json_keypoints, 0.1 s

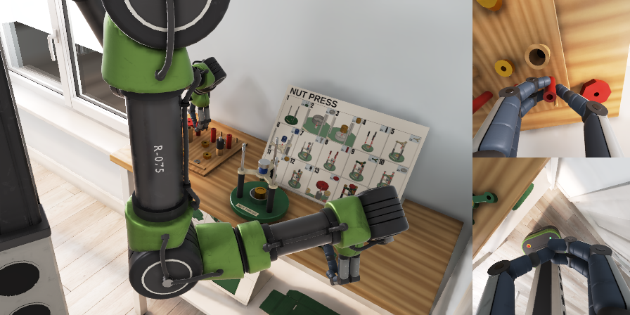R 422 -254 120, 0 0 -100, -28 -96 0, 0, tips 0 -4 128, 12 4 130, -12 5 130. L 515 526 46, 0 0 -100, -9 100 0, 6, tips 0 13 145, 12 -10 146, -12 -11 146. Base. Camera -88 -629 770, 47 70 -55, 85 -52 7
{"right": {"points": [421.4, -254.7, 239.6, 424.7, -244.8, 119.7, 419.0, -264.0, 119.6], "thumb": [0.0, -4.2, 128.1], "index": [11.5, 3.8, 130.4], "middle": [-11.5, 5.4, 130.4]}, "left": {"points": [515.1, 526.0, 166.4, 514.1, 539.0, 46.3, 516.4, 512.8, 46.4], "thumb": [0.0, 13.2, 144.7], "index": [11.5, -9.7, 146.3], "middle": [-11.5, -10.7, 146.3]}, "base": [0.0, 0.0, 0.000]}

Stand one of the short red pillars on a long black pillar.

{"right": {"points": [421.4, -254.8, 239.7, 424.7, -244.8, 119.7, 419.0, -263.9, 119.6], "thumb": [0.0, -3.8, 128.1], "index": [11.5, 3.6, 129.6], "middle": [-11.5, 4.8, 130.1]}, "left": {"points": [514.8, 525.9, 178.3, 514.1, 535.8, 58.3, 515.8, 515.9, 58.3], "thumb": [0.0, -0.6, 138.6], "index": [11.5, 1.3, 141.9], "middle": [-11.5, -1.2, 142.2]}}
